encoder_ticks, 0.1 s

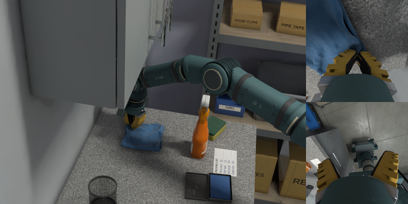R joints -43 37 -9 104 -14 52 44, 459 75 248, 0 0 -100, 0 -100 0, 87. L joints 59 59 -20 46 11 53 85, 331 807 17, 4 8 -100, 40 91 9, 1. Torso joints 185. Camera -905 384 1058, 78 22 -59, 31 -95 5
1563,2465,1941,3229,1891,2643,2551,87,2720,2721,1821,2570,2179,2651,3012,1,185

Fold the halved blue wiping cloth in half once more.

1563,2465,1941,3229,1891,2643,2551,87,2720,2716,1822,2579,2178,2645,3008,1,185
